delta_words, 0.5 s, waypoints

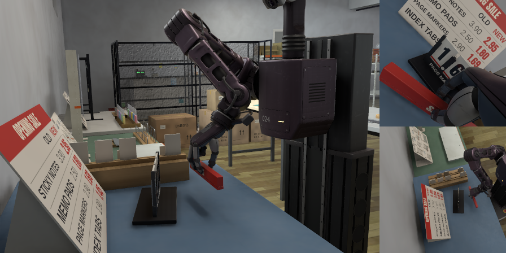R 31 262 865, -1 100 0, -96 -1 -27, 11, tips 12 26 104, 21 49 106, 5 51 105, -8 33 52, -17 33 48. Base. Camera 355, 0 17 98, 100 3 0

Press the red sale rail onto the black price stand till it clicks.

R left 92 up 64 near 16 cw 10 tipleft 2 close 11t503519493i498488496m500491496r500500497l500500497 B500500500
